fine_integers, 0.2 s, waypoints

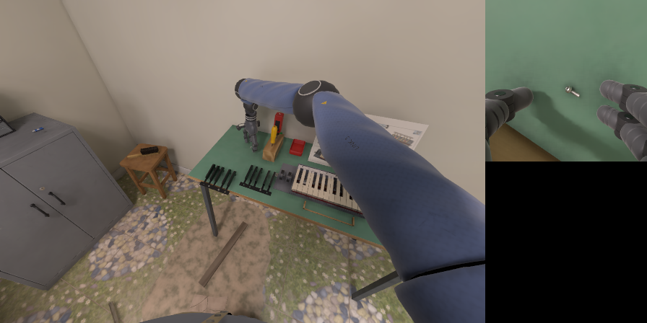R 987 124 31, 5 -3 -100, 88 47 3, 72, tips 0 -48 178, 15 46 178, -15 47 178. Base. Camera 132 7 705, 71 14 -69, 19 -98 -1
98658,12390,3149,15907,26424,-9,7212,0,-4819,17770,1517,4614,17832,-1517,4672,17835,0,0,0

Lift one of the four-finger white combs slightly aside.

98640,12382,3185,15911,26407,39,15108,0,-9119,17670,1517,8425,17963,-1517,8432,17961,5,40,-2
